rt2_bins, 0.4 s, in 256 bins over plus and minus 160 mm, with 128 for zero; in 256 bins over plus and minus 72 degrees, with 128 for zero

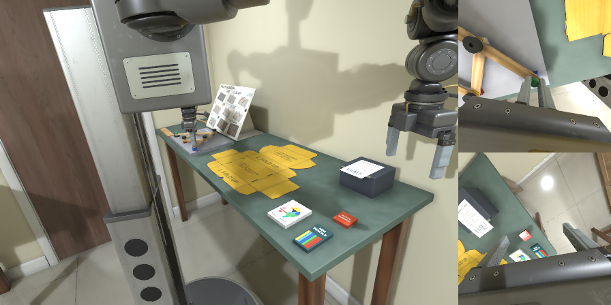R 552 -212 1000, 0 0 -100, 0 -100 0, 110. L 44 520 859, 0 0 -100, -14 -99 0, 15. Base. Camera 112 -646 1261, 8 92 -38, 99 -13 -10

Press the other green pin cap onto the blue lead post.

0 128 128 128 128 128 128 0 128 128 125 128 128 128 255 128 128 128
